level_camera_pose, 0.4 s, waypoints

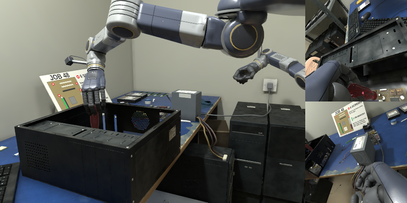R 463 194 1226, -31 49 -81, -86 22 46, 7, tips 17 31 106, 18 63 108, 6 44 74, -10 40 66, -21 39 59. L -214 225 817, 6 100 4, 1 -4 100, 23, tips 15 -29 124, 20 -67 125, 4 -67 125, -13 -62 121, -28 -65 109. Base. Camera 411, 0 24 97, 100 2 0
R616548557469549419414522546007t500500500i500500500m500500500r500500500l500500500 L447556454506600504501496600023t500500500i500500500m500500500r500500500l500500500 B500500500

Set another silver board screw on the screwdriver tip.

Ri499501500 L447556454506600504501496600007t503462482i500521493m502517492l500499500
